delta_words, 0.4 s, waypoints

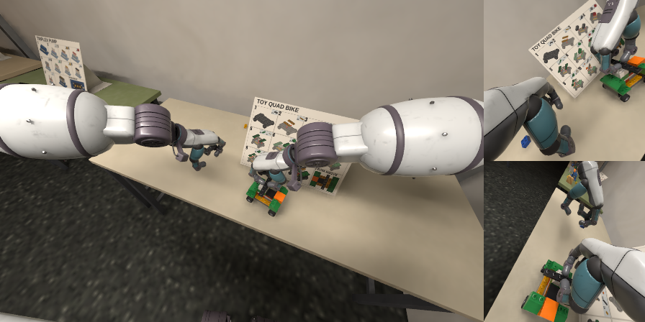R 89 495 301, 12 99 -4, -79 12 60, 1, tips 25 42 134, 30 71 136, 9 56 79. L -119 468 385, 1 100 2, -66 2 -75, 26, tips 24 -26 134, 25 -90 135, 9 -54 93. Base. Head 6 51. Camera 603, 0 77 63, 100 0 0

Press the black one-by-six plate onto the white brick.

R right 1 down 5 away 1 close 1t503515492i500487492m500500500 L near 1 cw 1 open 1t500500500i499500500m499500499 B500500500 E498500
